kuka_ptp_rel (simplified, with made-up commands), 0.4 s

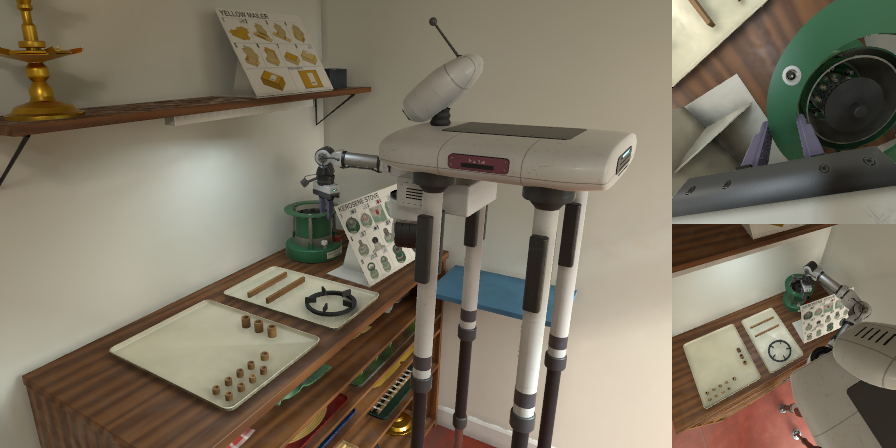R joints 73 105 -85 93 -76 94 -51, 726 -224 1050, 1 0 -100, 95 -30 1, 34. Torso joints 664. Base. Camera -401 1225 1613, 57 -76 -31, -80 -59 -2

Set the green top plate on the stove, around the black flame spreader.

PTP_REL {A1 0.06, A2 -0.48, A3 -0.54, A4 0.41, A5 -0.50, A6 -0.59, A7 0.17}
GRIP(24.2)
